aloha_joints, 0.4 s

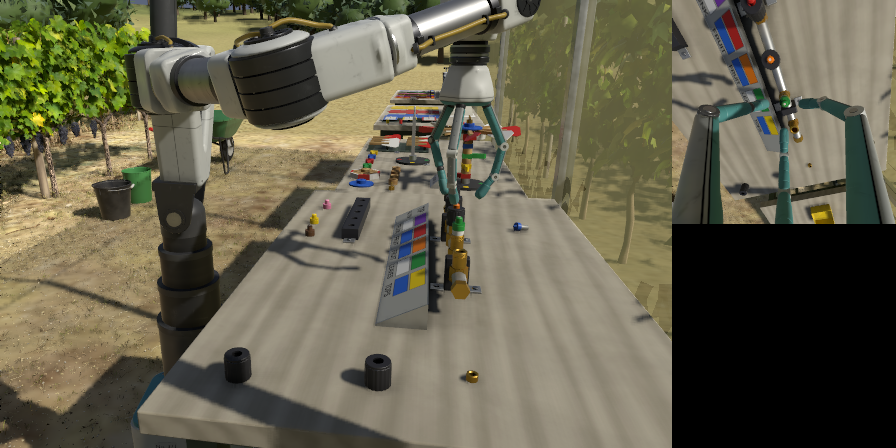R joints 96 58 -76 89 -89 106 -90, 550 -308 160, 0 0 -100, 53 -85 0, 52, tips 0 -32 199, 28 16 199, -28 16 200. Torso joints 302. Base. Camera 328 -1156 387, 2 95 -31, 100 -2 0
[1.682, 1.012, -1.325, 1.560, -1.558, 1.844, -1.579, 0.30, 0.000, -0.032, 0.199, 0.028, 0.016, 0.199, -0.028, 0.016, 0.200, 0.302, 0.000, 0.000, 0.000]

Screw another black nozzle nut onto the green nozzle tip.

[1.689, 1.242, -1.281, 1.728, -1.505, 1.895, -1.615, 0.30, 0.000, -0.032, 0.199, 0.028, 0.016, 0.199, -0.028, 0.017, 0.200, 0.302, 0.000, 0.000, 0.000]
